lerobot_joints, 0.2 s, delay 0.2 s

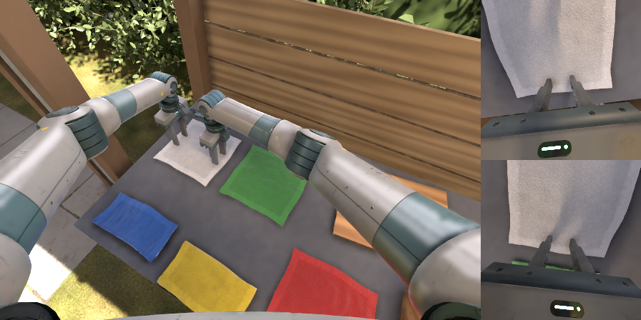R joints 58 -7 -71 46 52 -83 -10, 671 83 19, 0 0 -100, 87 -50 0, 43. L joints 66 18 -81 40 -106 73 -97, 765 245 20, 0 0 -100, -87 49 0, 44. Torso joints 841. Base. Head 0 54. Camera 131 2 756, 58 0 -82, 0 -100 0
{"right_j1.pos": 58.0, "right_j2.pos": -6.9, "right_j3.pos": -71.2, "right_j4.pos": 46.3, "right_j5.pos": 52.1, "right_j6.pos": -82.6, "right_j7.pos": -10.1, "right_grip.pos": 34, "left_j1.pos": 65.7, "left_j2.pos": 17.9, "left_j3.pos": -81.4, "left_j4.pos": 40.3, "left_j5.pos": -105.9, "left_j6.pos": 72.6, "left_j7.pos": -96.7, "left_grip.pos": 35, "t1.pos": 841.5, "forward.pos": 0.0, "left.pos": 0.0, "turn_left.pos": 0.0, "pan.pos": 0.0, "tilt.pos": 54.3}

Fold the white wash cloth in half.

{"right_j1.pos": 57.8, "right_j2.pos": -7.3, "right_j3.pos": -71.3, "right_j4.pos": 44.9, "right_j5.pos": 51.9, "right_j6.pos": -81.8, "right_j7.pos": -10.7, "right_grip.pos": 34, "left_j1.pos": 65.4, "left_j2.pos": 17.1, "left_j3.pos": -81.4, "left_j4.pos": 38.3, "left_j5.pos": -105.7, "left_j6.pos": 71.9, "left_j7.pos": -97.8, "left_grip.pos": 35, "t1.pos": 841.4, "forward.pos": -0.1, "left.pos": 0.2, "turn_left.pos": 0.0, "pan.pos": -0.1, "tilt.pos": 54.4}
